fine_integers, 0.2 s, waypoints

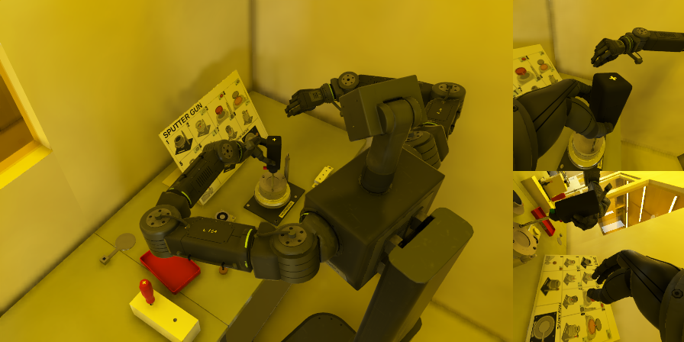R 526 -245 275, 56 35 -75, 9 88 47, 16, tips 13 25 105, 19 54 105, 6 54 105, -8 34 55, -17 32 50. L 428 -65 268, -56 -53 -64, -70 72 1, 36, tips 14 -15 104, 20 -65 105, 6 -64 105, -9 -36 47, -18 -35 43. Base. Camera -237 588 1249, 50 -44 -75, -66 -75 0
52554,-24478,27523,3006,24949,5883,1615,1311,2512,10498,1950,5418,10498,555,5354,10544,-802,3388,5549,-1744,3232,4962,42846,-6539,26829,8638,-21213,3992,3609,1406,-1548,10444,1996,-6450,10545,560,-6383,10497,-858,-3602,4667,-1814,-3467,4284,0,0,0

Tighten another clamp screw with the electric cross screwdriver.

52598,-24474,27513,3003,24954,5870,1601,1321,2444,10428,1947,5415,10499,555,5435,10562,-806,3368,5512,-1809,3217,4915,42788,-6509,26372,8658,-21223,3892,2135,1355,-4647,9446,1801,-4702,10149,448,-5023,10135,-885,-3542,4700,-1782,-3465,4294,6,-11,-3
